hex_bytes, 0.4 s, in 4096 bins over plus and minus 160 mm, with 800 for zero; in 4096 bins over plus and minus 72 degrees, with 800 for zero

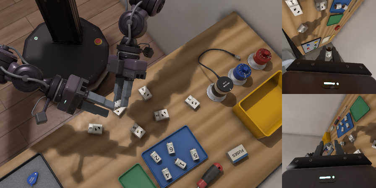R -38 675 196, 91 31 -26, -37 91 -21, 36. L -2 691 224, -13 50 -86, 67 -59 -45, 20. Camera 883, 7 94 33, 100 -8 0

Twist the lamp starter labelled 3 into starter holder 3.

7807FE86B8077FA7F1FFF7FF800800800800800FFF
